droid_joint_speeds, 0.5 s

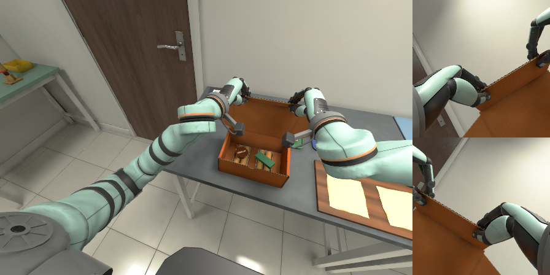R joints 86 58 -80 126 22 -81 136, 548 -55 1076, 65 36 -67, 72 0 70, 0, tips 13 34 103, 17 44 105, 4 44 105. L joints 40 24 -23 125 22 -78 72, 548 70 1076, 65 -36 -67, -72 0 -69, 0, tips 14 -33 104, 20 -43 106, 4 -44 104. Torso joints 241. Base. Head 20 42. Camera 135 28 1363, 61 25 -75, 34 -94 -4

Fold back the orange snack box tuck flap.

[-0.31, -0.14, -0.18, -0.05, -0.93, -0.28, 0.25, 1.00, 0.000, 0.000, 0.000, 0.000, 0.000, 0.000, 0.000, 0.000, 0.000, -0.40, -0.01, -0.16, -0.05, -1.20, 0.97, 0.05, 1.00, 0.000, 0.000, 0.000, -0.002, -0.003, 0.001, 0.000, 0.000, 0.000, -0.002, 0.000, 0.000, 0.000, 0.00, 0.00]
